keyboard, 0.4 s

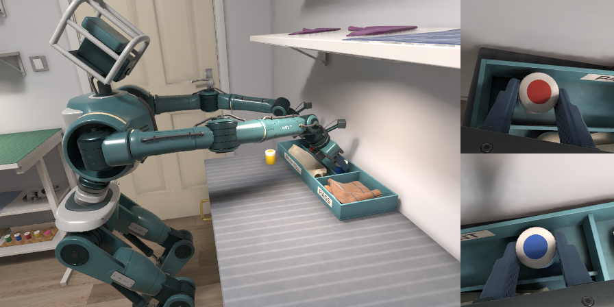R 347 451 917, 62 76 17, 24 2 -97, 39. L 309 450 1123, 64 76 3, 5 0 -100, 39. Base. Camera 498, -3 39 92, 100 7 0

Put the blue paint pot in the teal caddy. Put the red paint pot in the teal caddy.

R> f1 z14 L> z13
